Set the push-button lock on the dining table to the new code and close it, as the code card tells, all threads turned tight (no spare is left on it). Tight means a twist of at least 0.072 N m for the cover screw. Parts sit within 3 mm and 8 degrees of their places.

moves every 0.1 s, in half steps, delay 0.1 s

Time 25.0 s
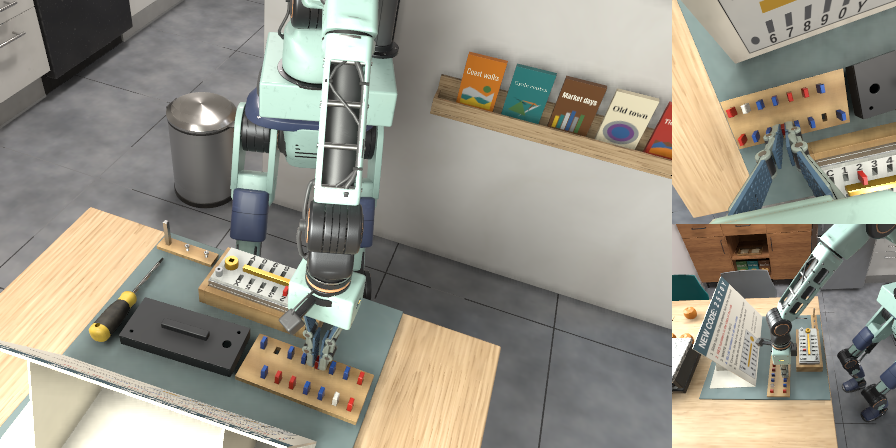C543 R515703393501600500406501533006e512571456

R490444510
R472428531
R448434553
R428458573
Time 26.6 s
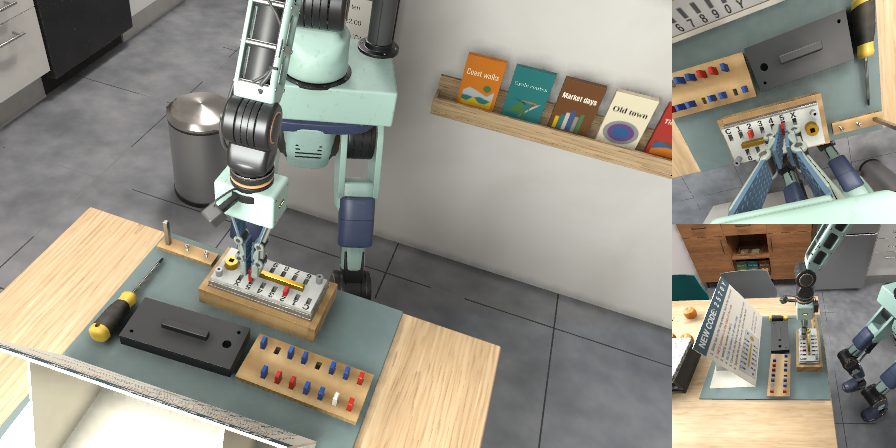C543 R484689425500600500406500533005e497548476

R500510500
R500518500
R500528500500500498500
R500526500
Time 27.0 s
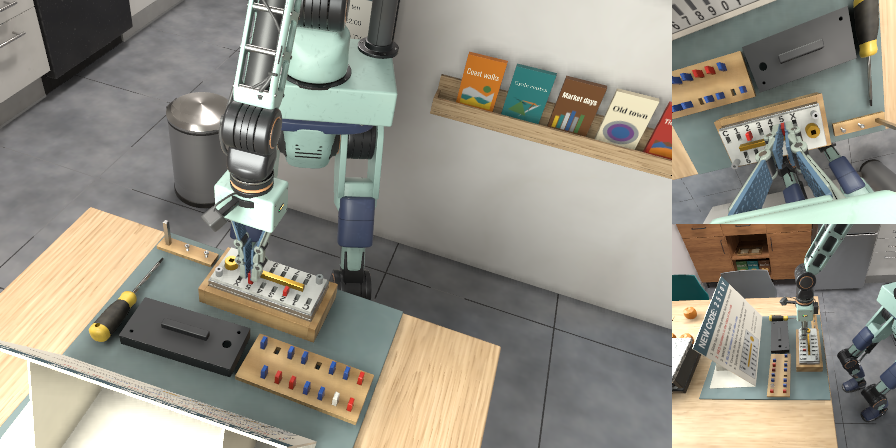C543 R484693425500600500406500533005e496550474

hold
R500502500
hold
hold
R500500500500500500504
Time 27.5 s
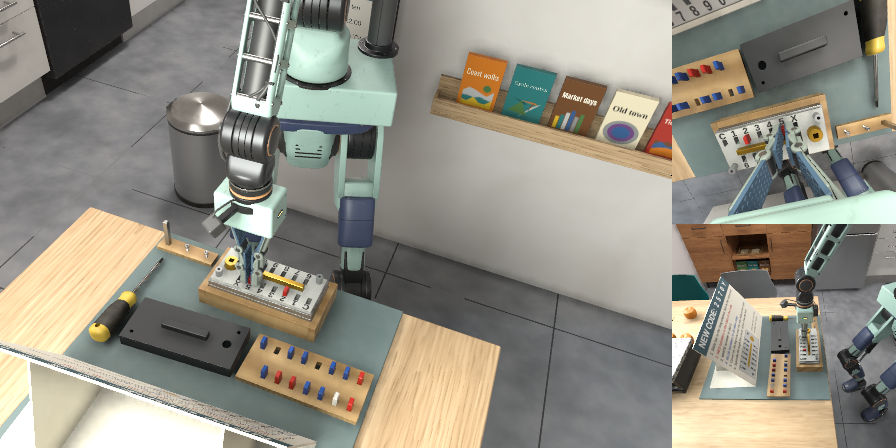C543 R484694425500600499406501533005e495551473

hold
hold
hold
R500492500
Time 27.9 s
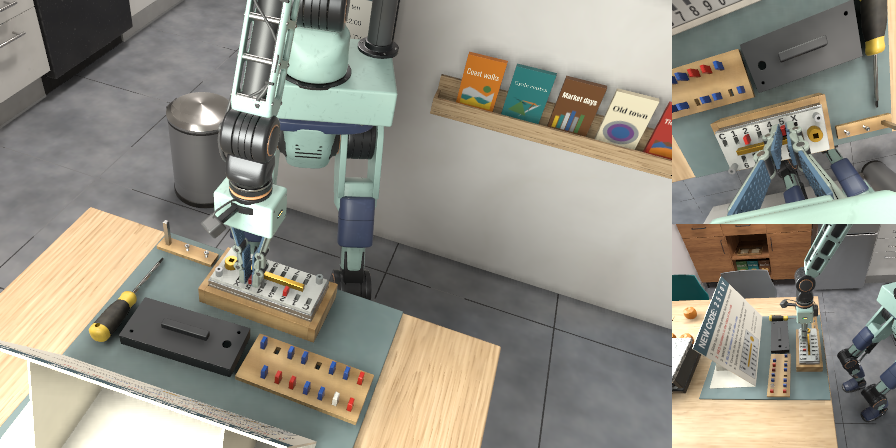C543 R484694425500600499406501533010e495551473

R500476500
R507466484
R517472455
R529484426
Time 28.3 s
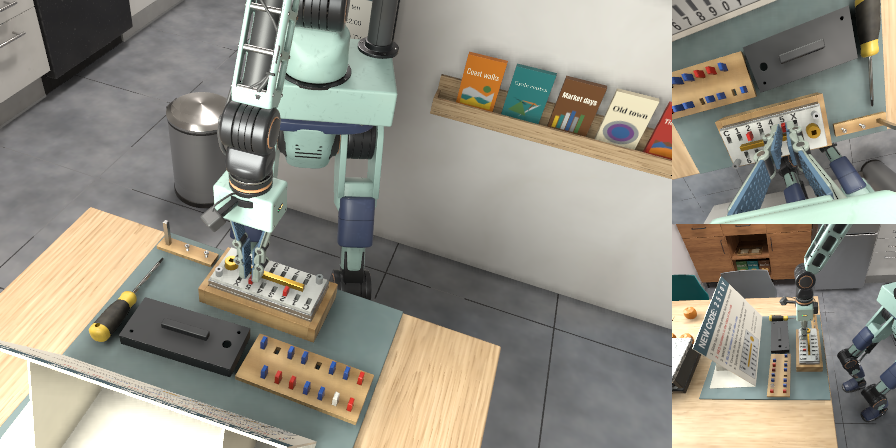C543 R485689423501600499406501533010e497550475

R536494406
R540502397500500502503
R540508397
R539520399
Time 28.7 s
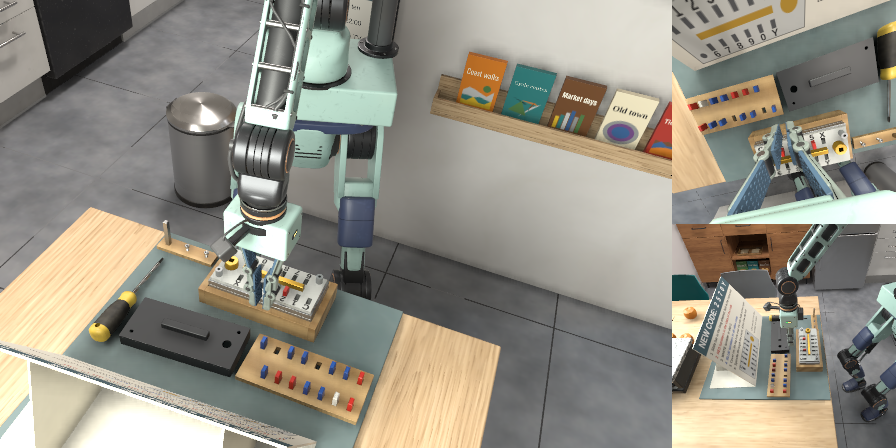C543 R493688403500600500406500533012e502559464

R533540411
R523556438
R513562466
R503552487
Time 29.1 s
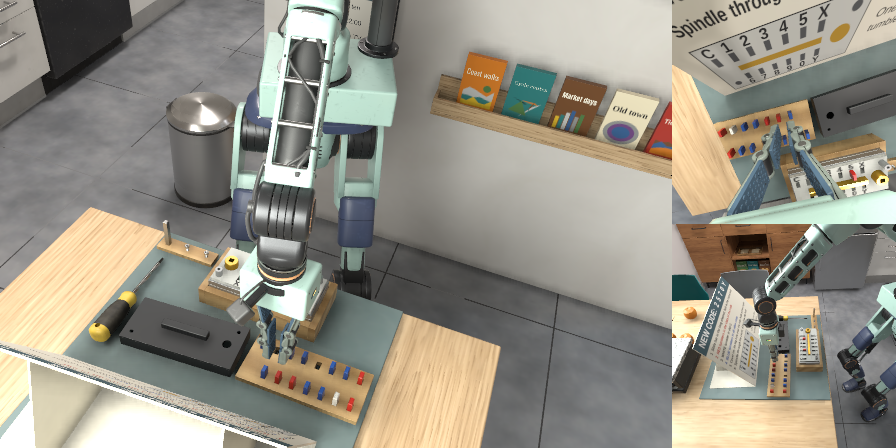C543 R499698386500600501406499533013e505574454

R500536498
R500520500
hold
hold
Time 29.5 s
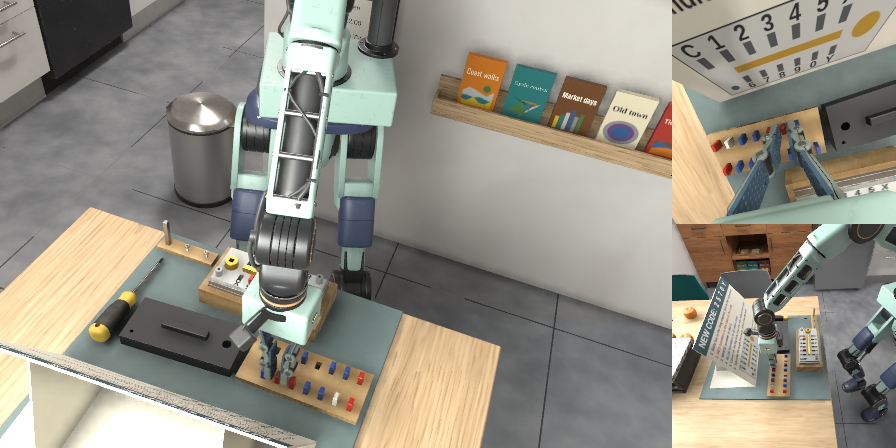C543 R499704385500600500406500533013e504577452

hold
R500500500500500500494
hold
hold
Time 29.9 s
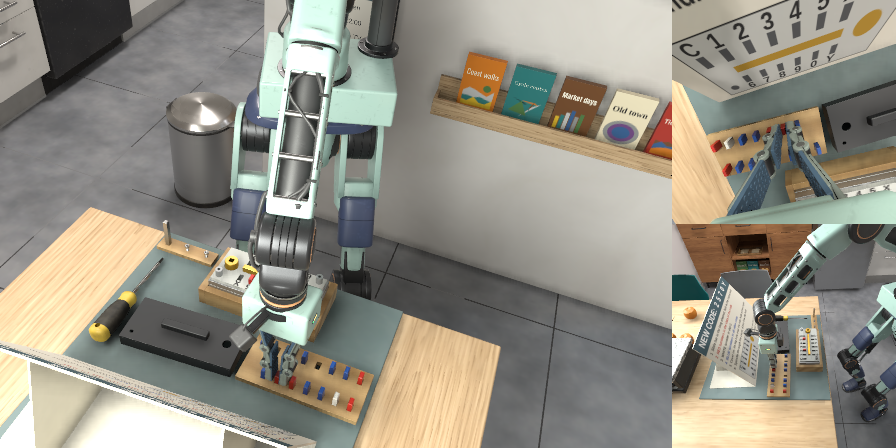C543 R499704385500600500406500533006e504577452

R500500500500500500497
hold
hold
R498488500
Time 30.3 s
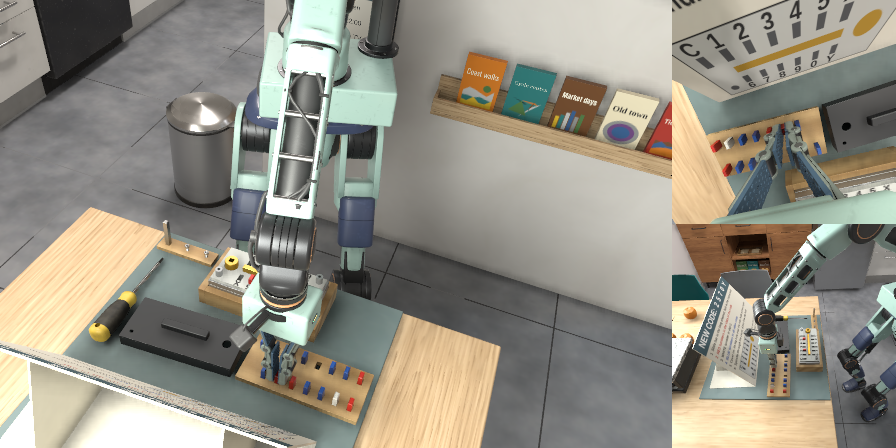C543 R499704385500600500406500533005e504577452

R498464500
R501436514
R502412538
R504418571
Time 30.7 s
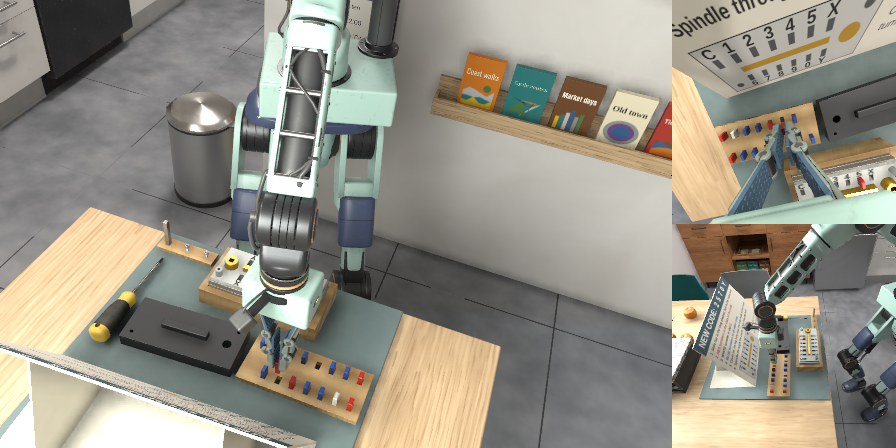C543 R500689391500600499406500533005e505567458

R505444603
R507476621502500498500
R508492627
R508502619
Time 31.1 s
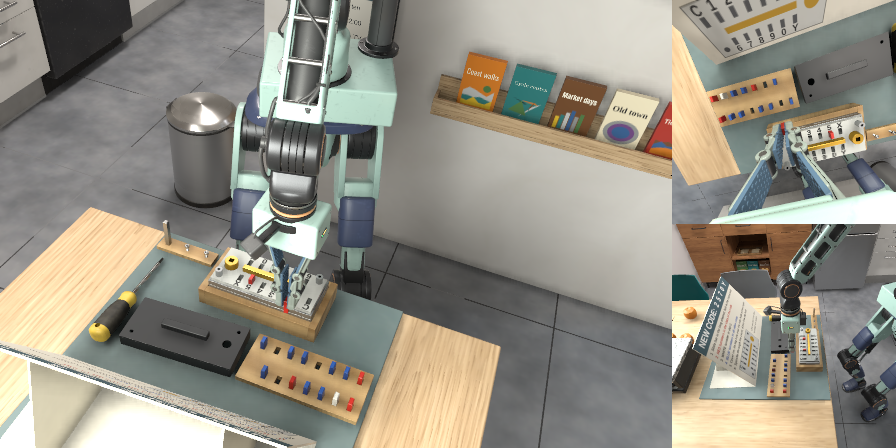C543 R501684413501600499406501533005e505550474

R508512599
R505520570
R502524534
R501520512
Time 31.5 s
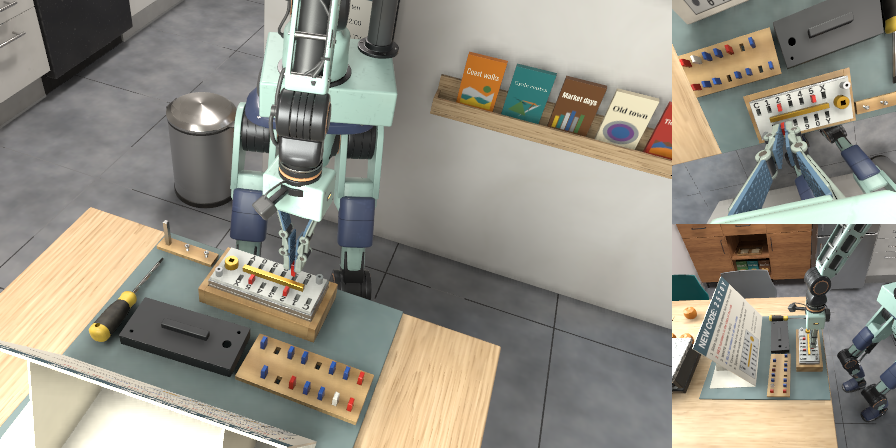C543 R502688429501600499406501533005e505545480

R500512502
hold
hold
hold
R500506500
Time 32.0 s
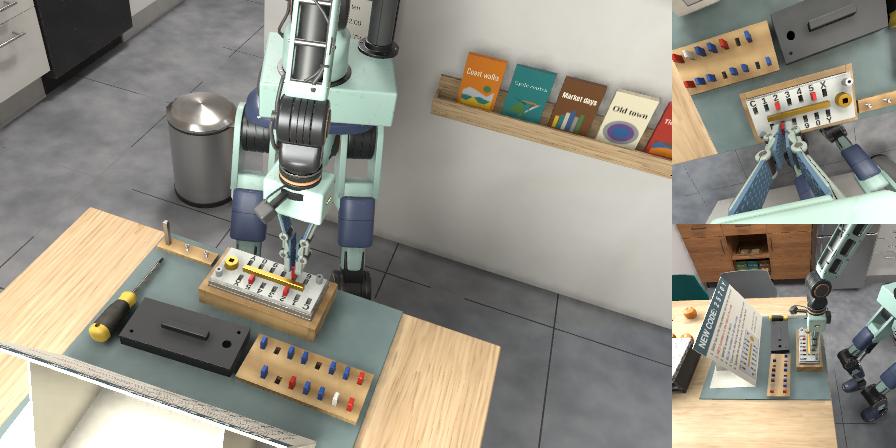C543 R502689429501600500406501533005e505546479

R500512500500500502500
R500522500
R502528500
R500520500
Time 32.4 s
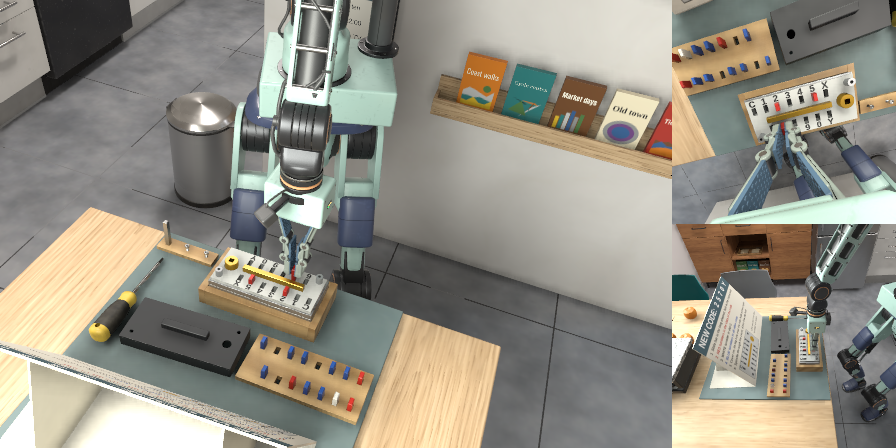C543 R502693429500600500406500533005e506549476

hold
hold
R500500500500500500504
hold
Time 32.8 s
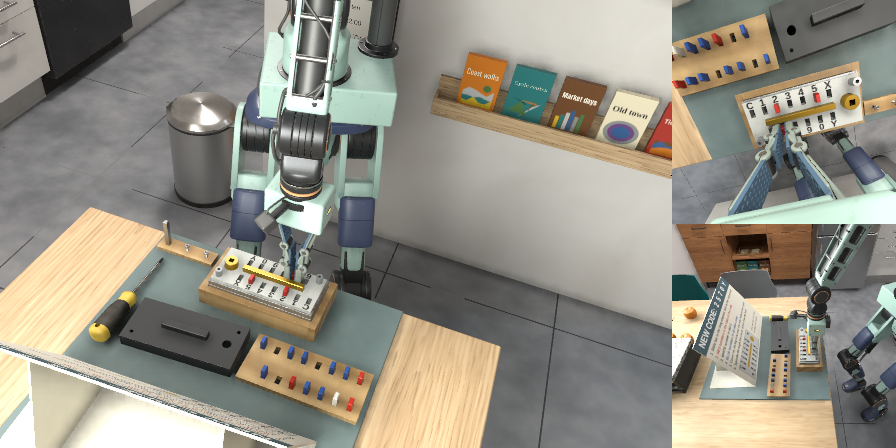C543 R502694429500600500406500533006e506549475

hold
hold
R500498500
R500484500
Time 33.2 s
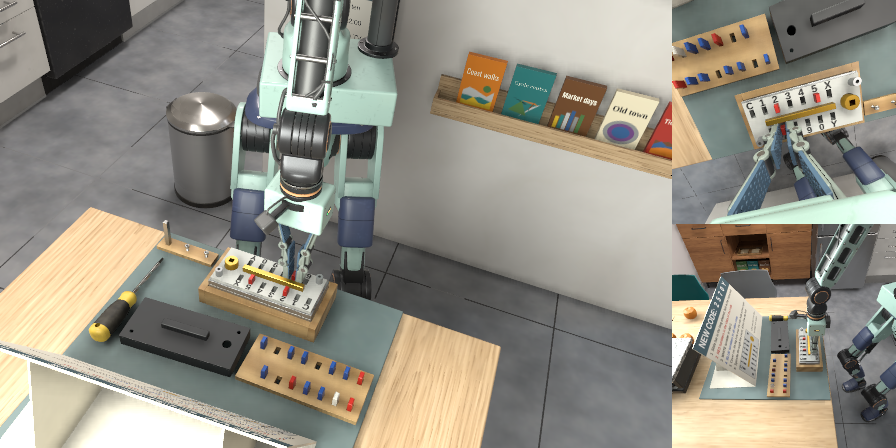C543 R502694429500600500406500533010e506549475

R501470494
R502474463
R504488427500500500503
R506498400
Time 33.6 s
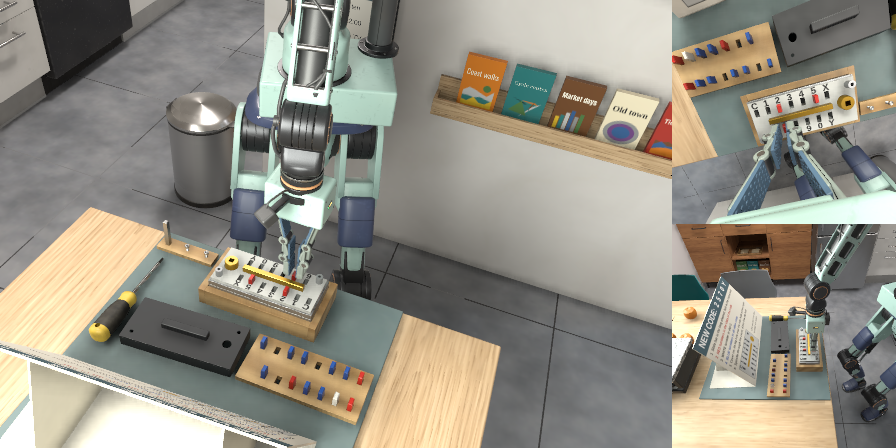C543 R503689424500600500406500533010e506549475

R508500390
R508502388
R507508386
R507524394
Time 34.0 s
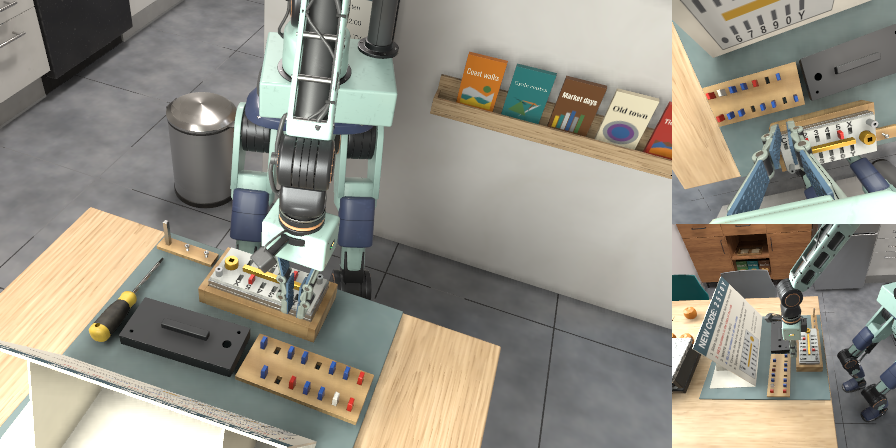C543 R504690400500600501406500533013e507562462

R505542411
R503554440498500498500
R501558469
R500546490
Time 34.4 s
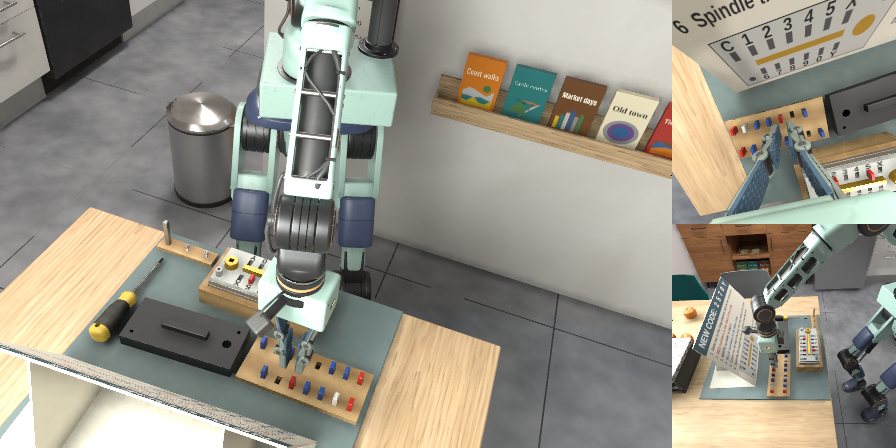C543 R505699384500600501406500533013e507576452

R502528498
R500512500
R500504502
hold
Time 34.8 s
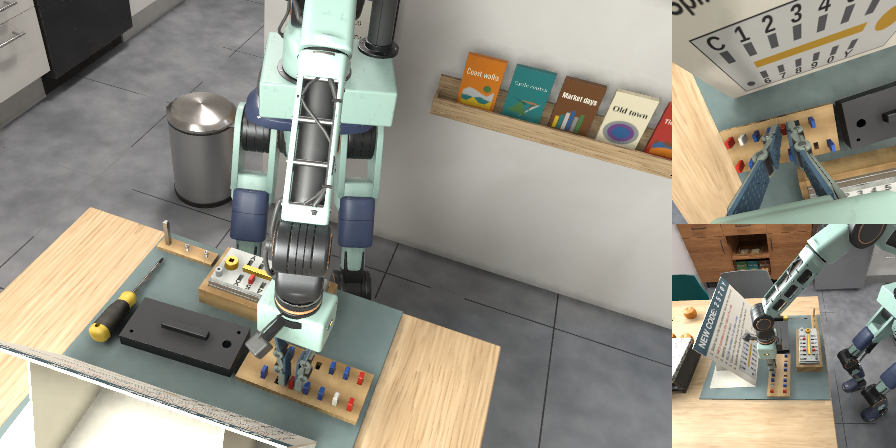C543 R505705383501600500406500533013e507579451

hold
R500500500500500500494
hold
hold
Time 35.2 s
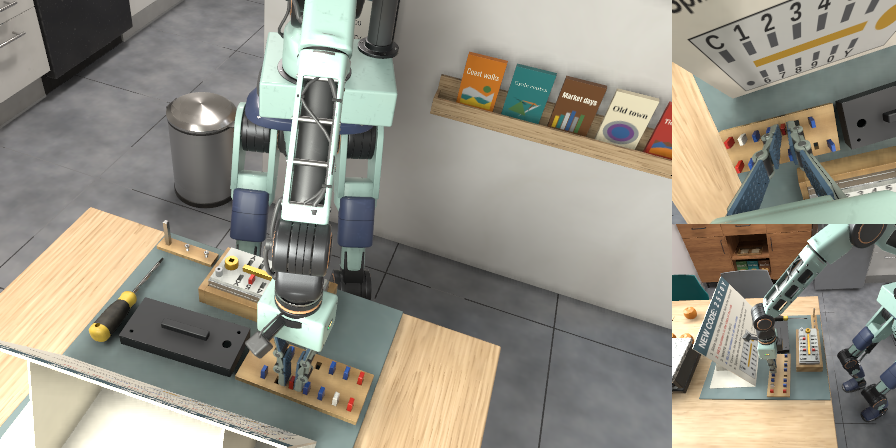C543 R505705383501600500406501533008e507578451

R500500500500500500497
hold
hold
R500496500
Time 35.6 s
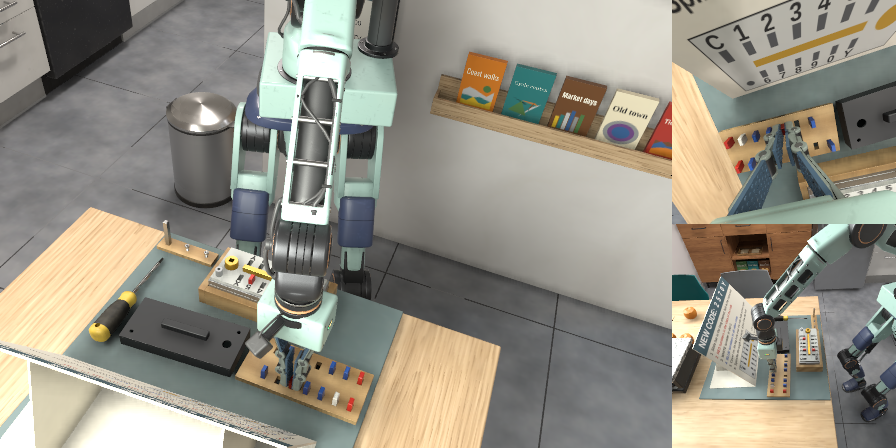C543 R505705383501600500406501533006e507578451

R500478500
R498454502
R492426520
R485410542
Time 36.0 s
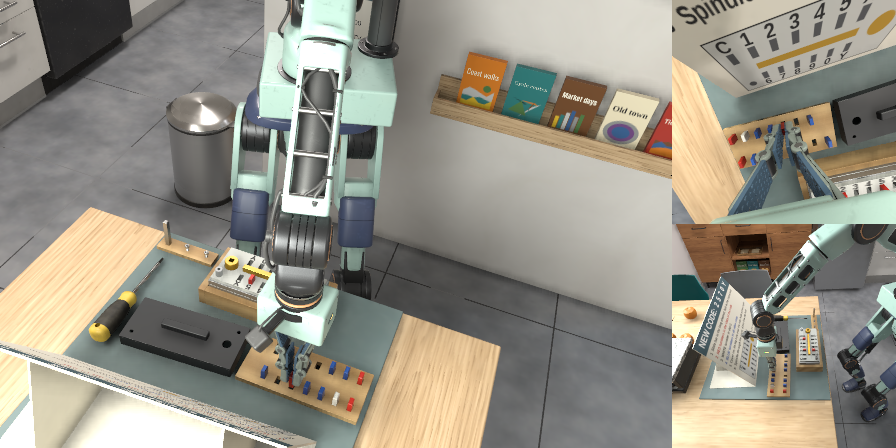C543 R505698384501600500406501533005e507571455

R472428576
R463460602
R458482616
R459494618500500502500
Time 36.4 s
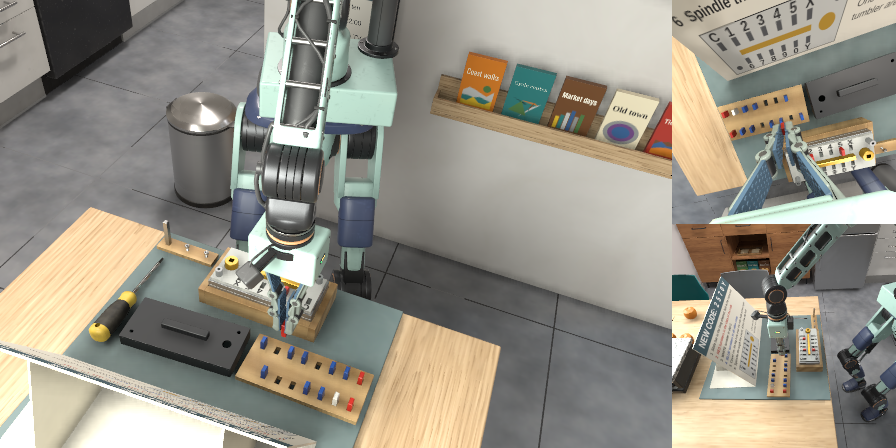C543 R499685402501600499406501533005e503554469

R460500615
R461502611
R466510596
R474518576
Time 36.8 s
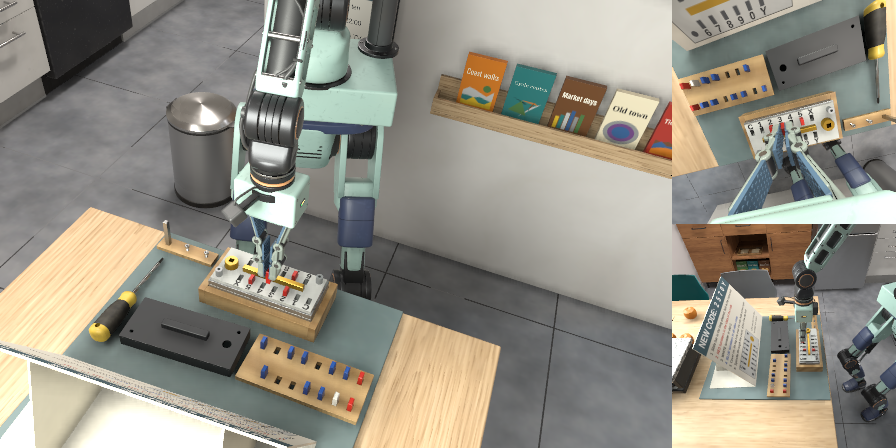C543 R490684426500600499406500533005e500545481

R485522542
R493522516
R499514504
hold
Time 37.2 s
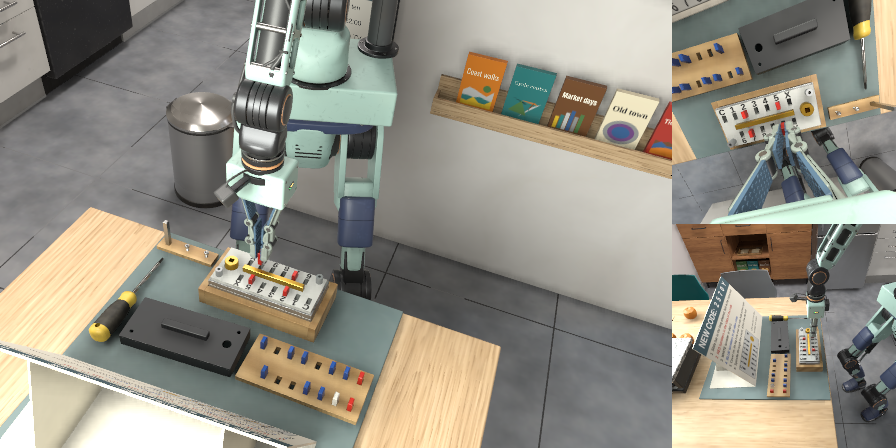C543 R487689434500600499406500533005e498545481

R500500500
hold
hold
hold
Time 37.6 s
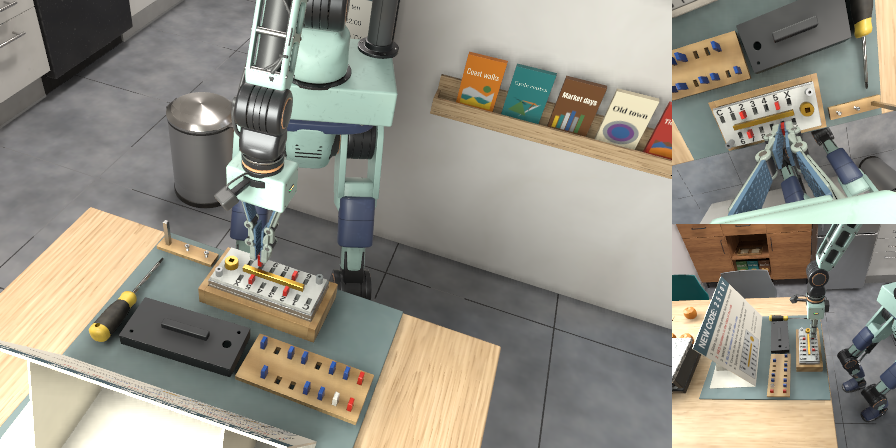C543 R487689434500600500406500533005e498545481

R500502500
R500504498500500498500
R500510500
R500516500
R502522500
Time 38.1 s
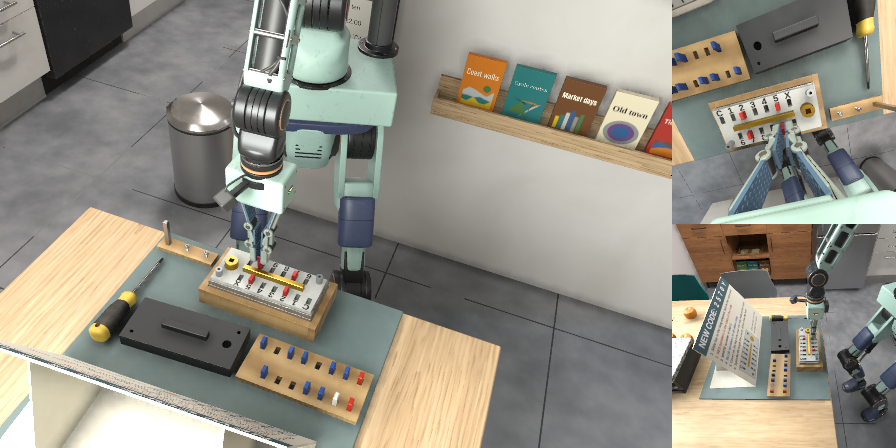C543 R487691434500600499406501533005e497546479

R500524500
R500514500
R500504500
hold
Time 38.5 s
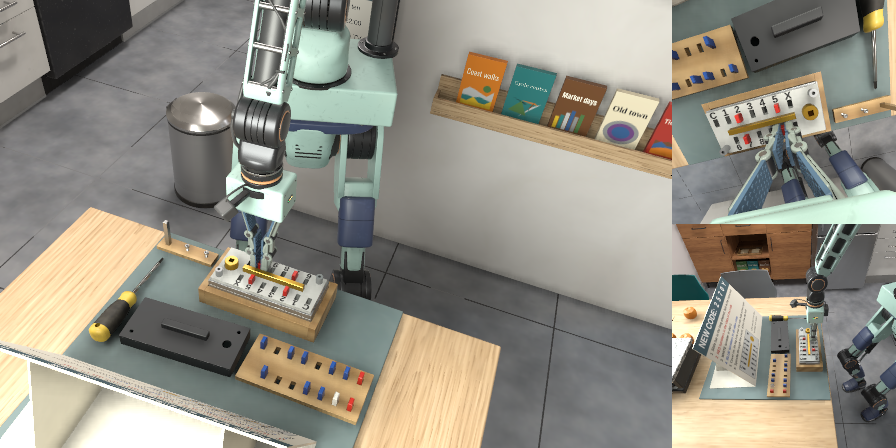C543 R487694434500600500406501533005e497548477

hold
R500500500500500500504
hold
hold
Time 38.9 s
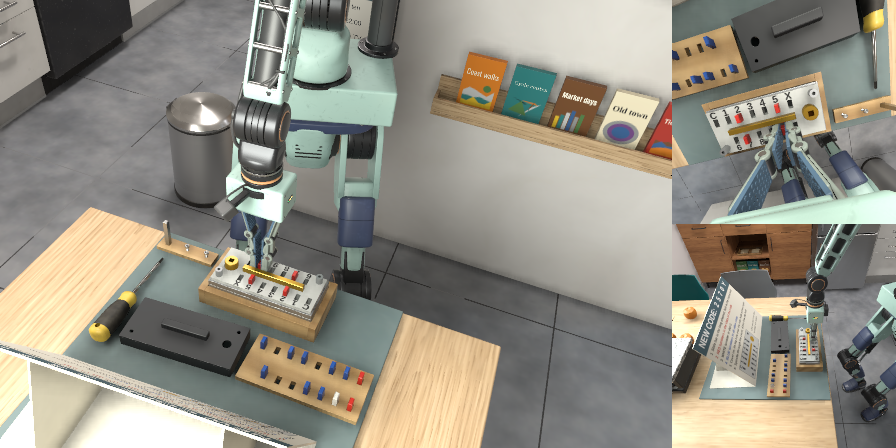C543 R487694434500600500406501533010e497548477

hold
R500490500
R500472500
R515464484
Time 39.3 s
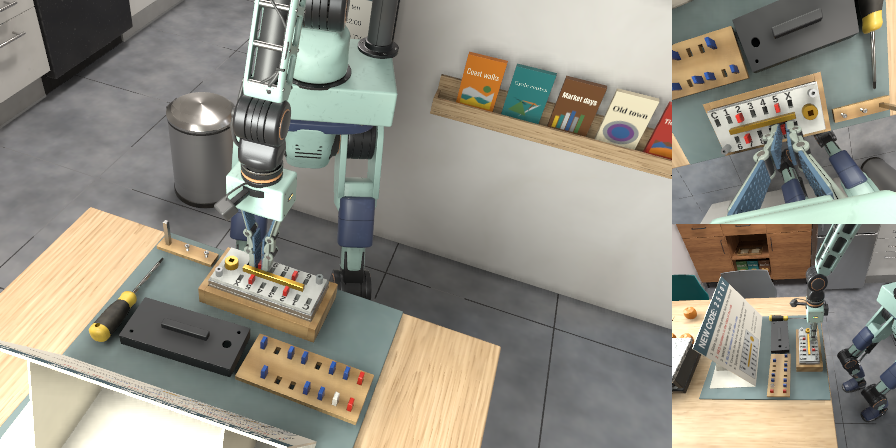C543 R487692434500600499406501533010e497546479

R541474456
R566488430502500500503
R580496419
R585498411
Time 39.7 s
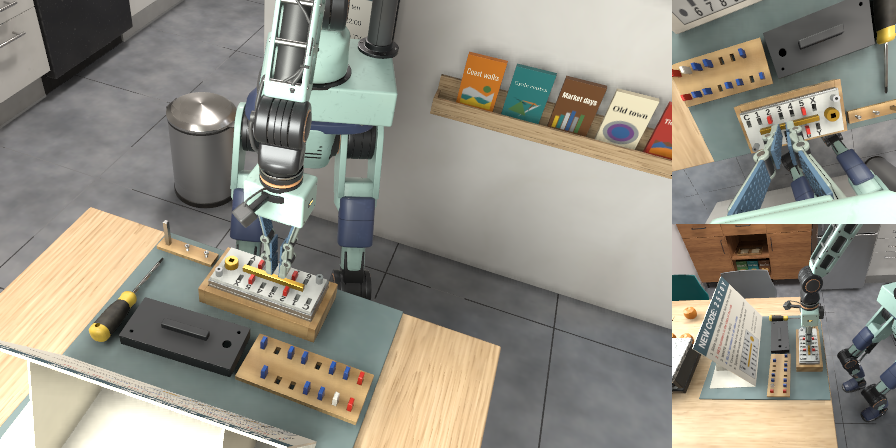C543 R500688421501600500406500533013e505549475

R586500409498500500500
R585502411
R585504411
R583514412
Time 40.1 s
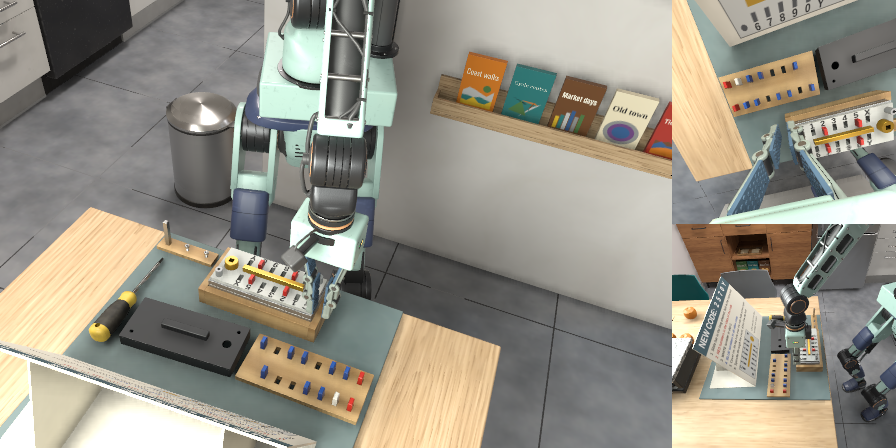C543 R521688399500600500406500533013e514558466

R580534417498500500500
R560552437
R535564464
R513560485
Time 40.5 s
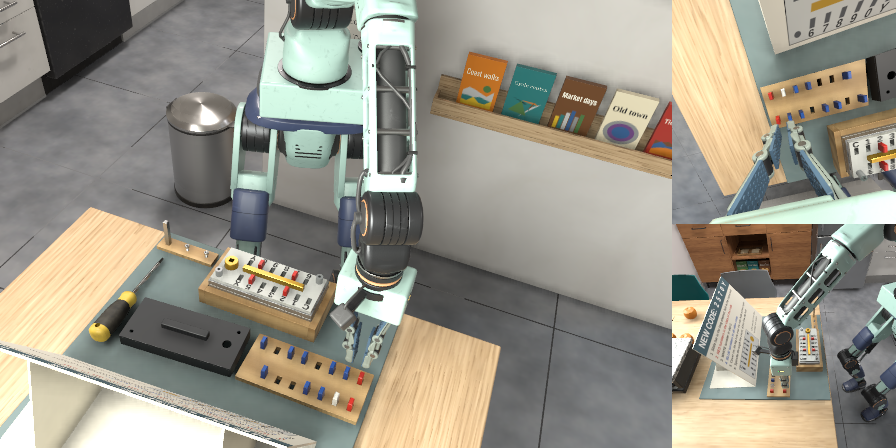C543 R532698388499600501406499533013e522574456

R503544495
R498524500
R498508500
R498502500500500500500
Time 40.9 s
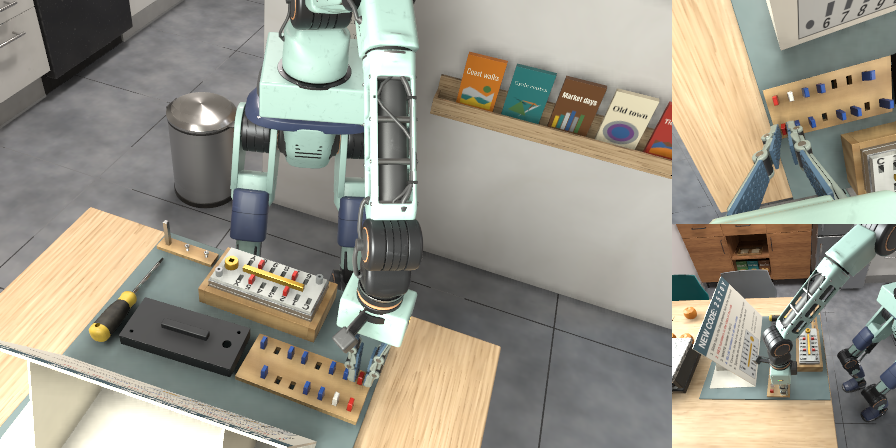C543 R532705387500600500406500533013e522577454

hold
hold
R500500500500500500494
hold
hold
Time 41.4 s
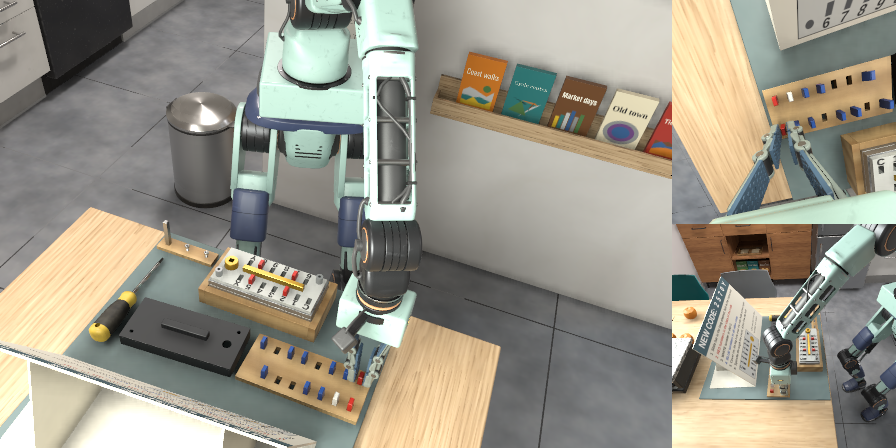C543 R532704387500600500406500533006e522577454

R500500502500500500497
hold
R500500500
R500488500
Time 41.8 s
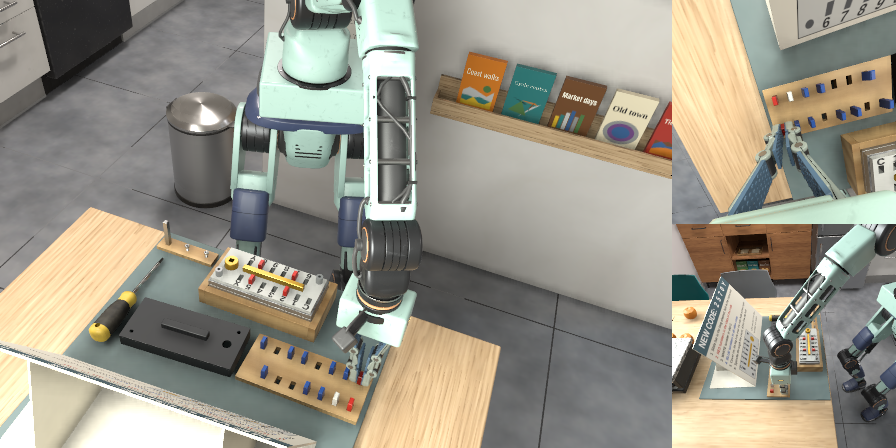C543 R532705387500600500406500533006e522577454

R500466500
R490438508
R475414524
R453416545
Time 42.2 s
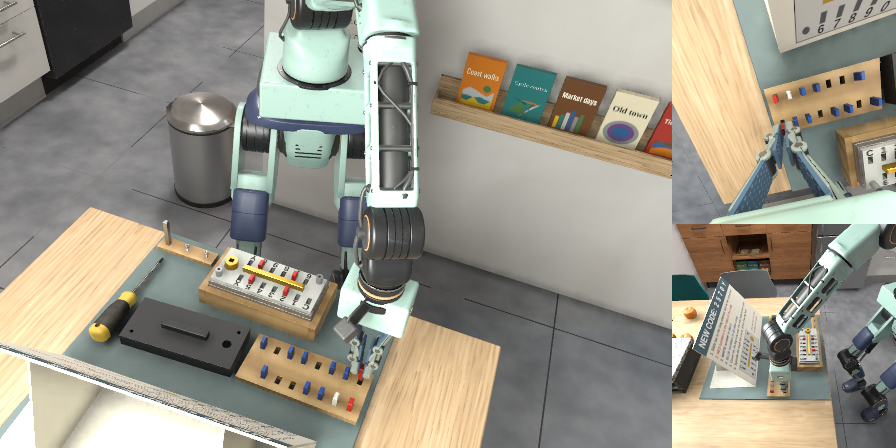C543 R531695389500600500406500533005e520568459

R429444567
R412472583502500500500
R409490588
R409498590
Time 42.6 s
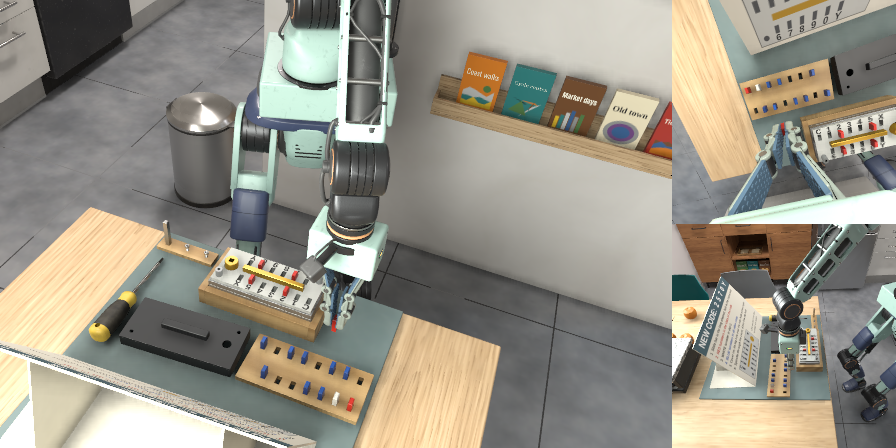C543 R515684404500600499406500533005e511553470

R409500590
R410500586502500500500
R410500586
R417506580
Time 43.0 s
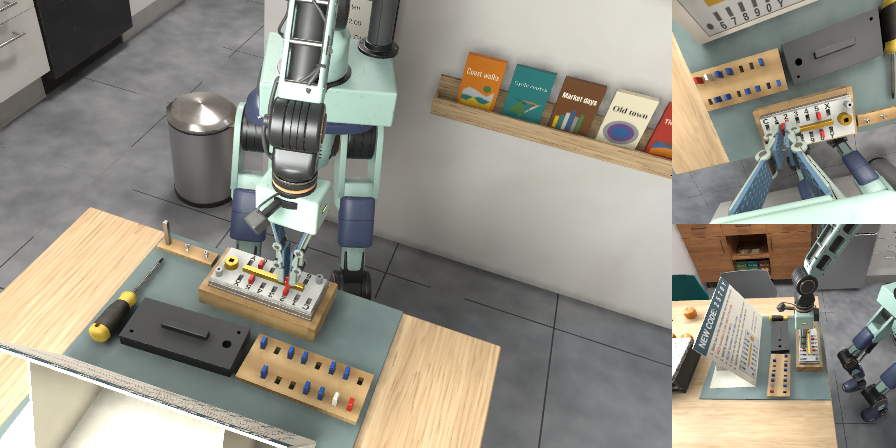C543 R495684423501600499406501533005e501545480

R433512566
R454520543
R476524522
R493518508
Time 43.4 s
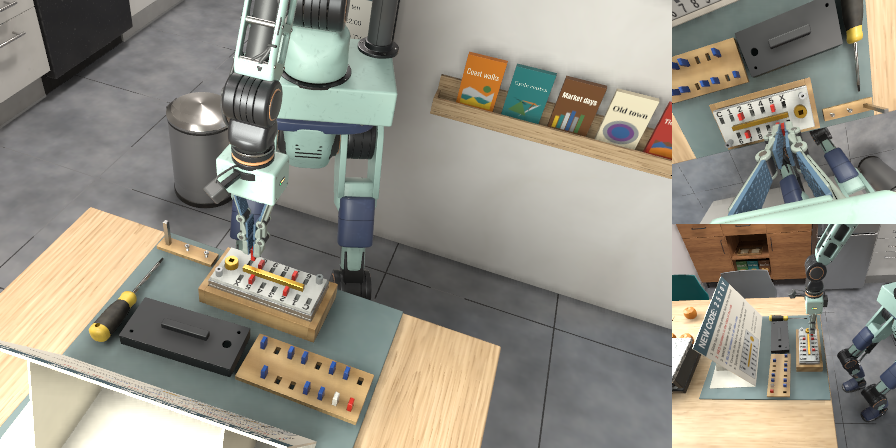C543 R482688436501600500406501533005e495544482

R500508502
R500502500
hold
hold
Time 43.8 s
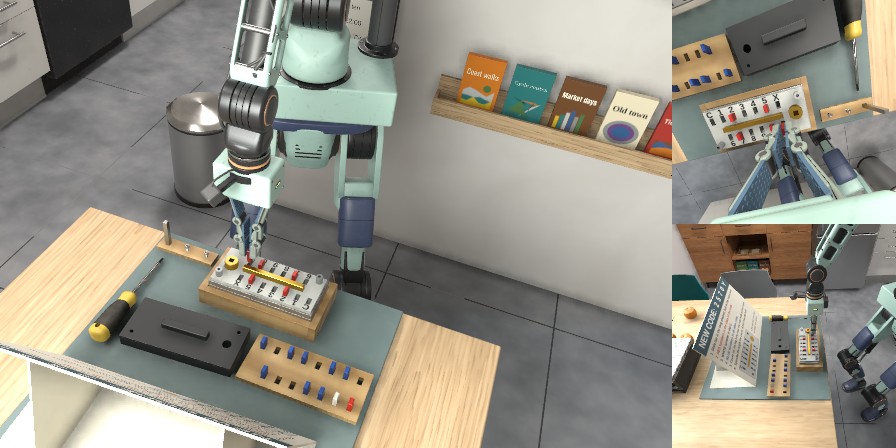C543 R482689436500600500406500533005e495545481

R500502498
R500504498498500502500
R500510500
R500516502
R500522500
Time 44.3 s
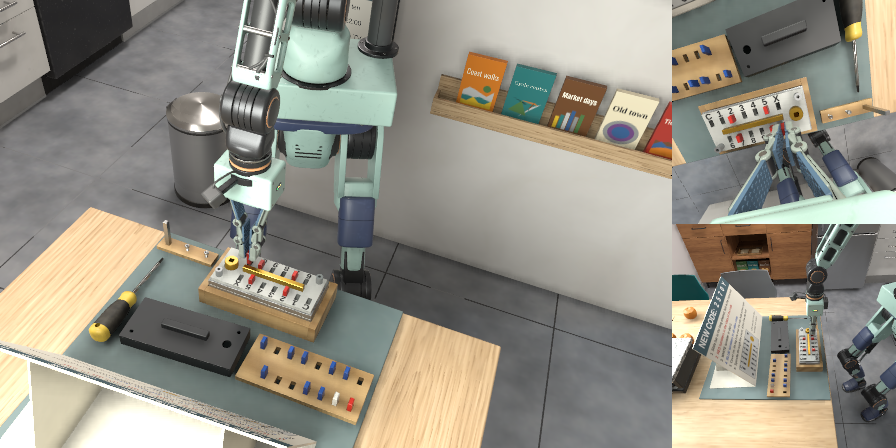C543 R482691436499600499406499533005e496546480

R500524500
R500514500
hold
hold
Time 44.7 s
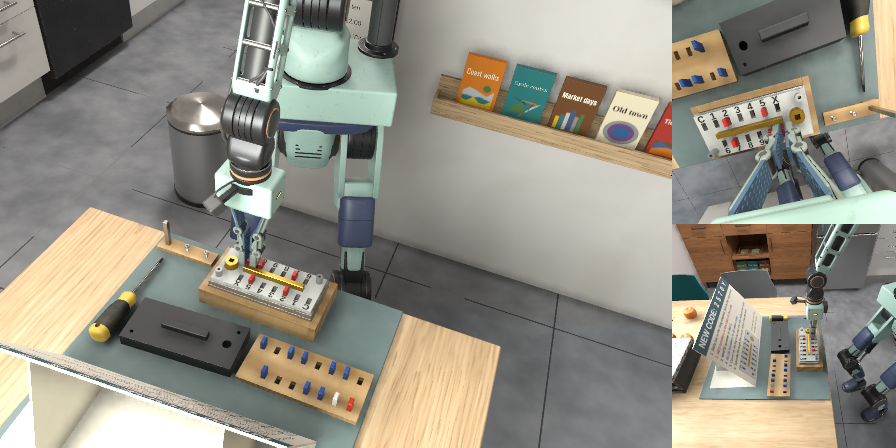C543 R482694436499600499406499533005e495548478

R500500500500500500504
hold
hold
hold
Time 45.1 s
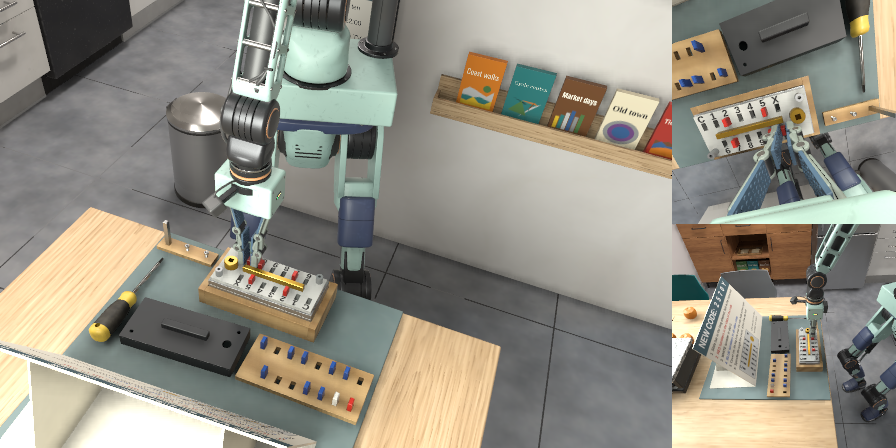C543 R482694436499600499406499533010e495548478

R500490500
R500474500
R511466485
R530472459
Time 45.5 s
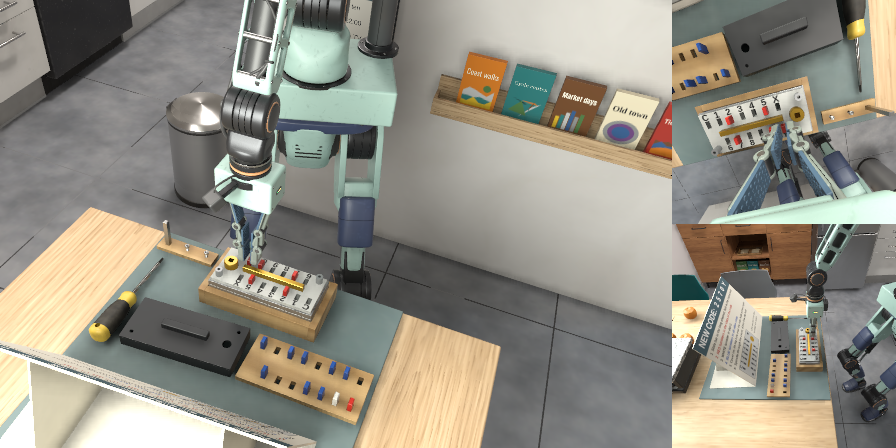C543 R483690435499600499406500533010e496545480

R546486430500500500503
R558496413
R565498406
R566500403500500498500
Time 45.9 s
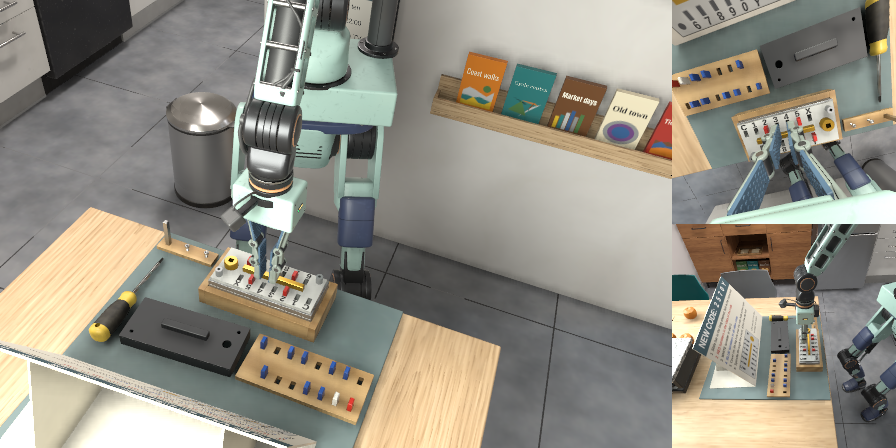C543 R497688415499600500406499533013e503550474

R566500403
R565500406
R567502403
R566506403
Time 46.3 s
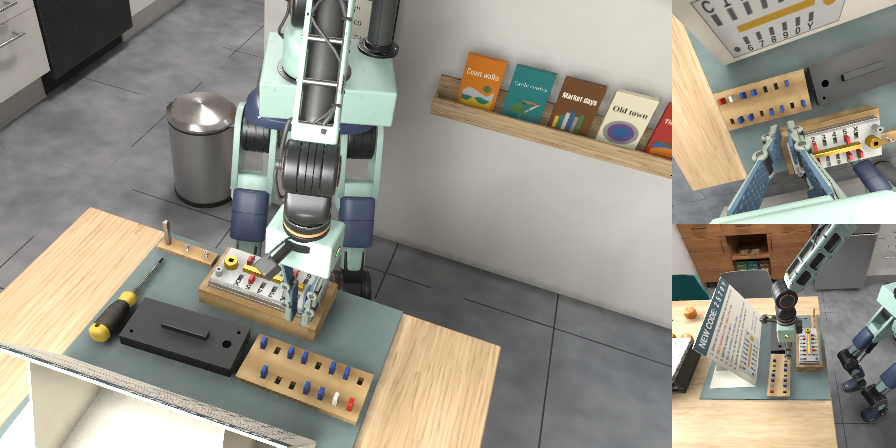C543 R509688396500600500406500533013e510561463

R563520408
R555538418
R543554437
R523562466
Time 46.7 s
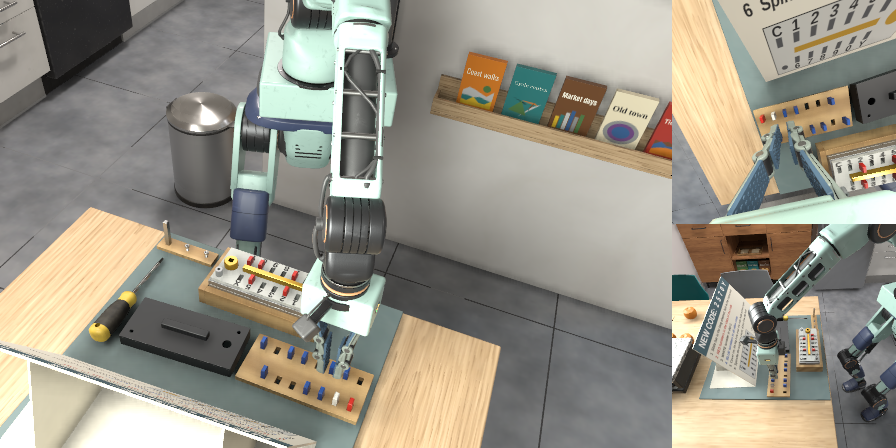C543 R521695379500600501406500533013e516577453

R508554488498500498500
R499538496
R498520498
R500508500
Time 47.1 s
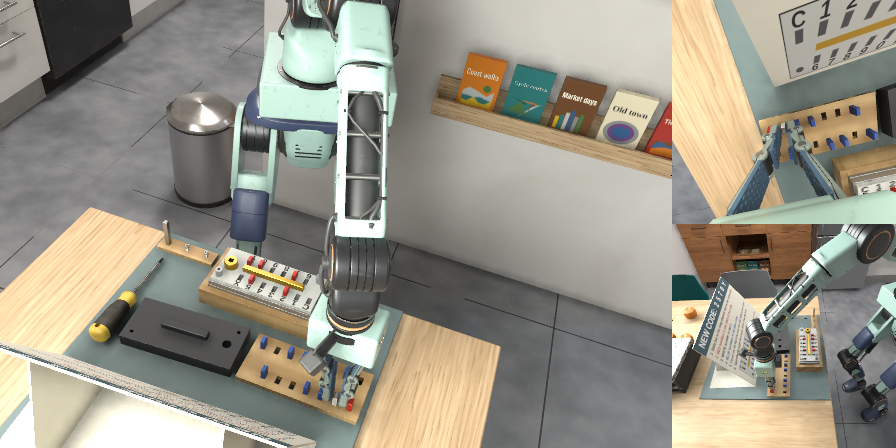C543 R522704377501600500406501533013e516584450

hold
hold
R498500500500500500494
hold
R500500500
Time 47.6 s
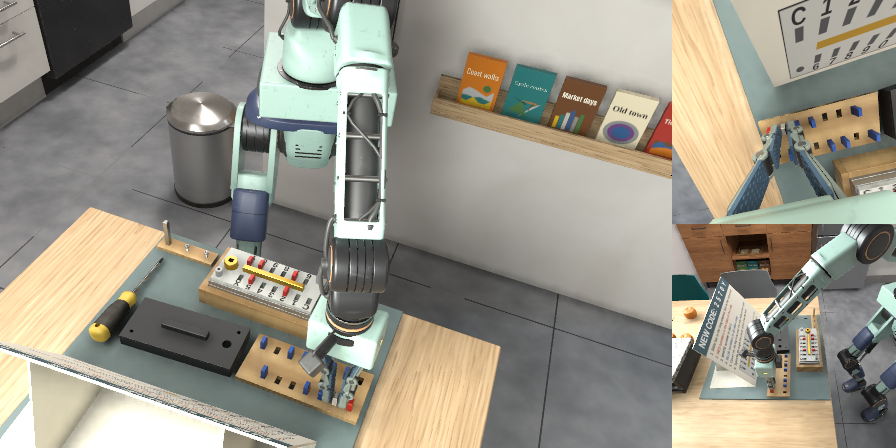C543 R522705378501600500406501533006e516584450

hold
R500500500500500500497
hold
R500496500
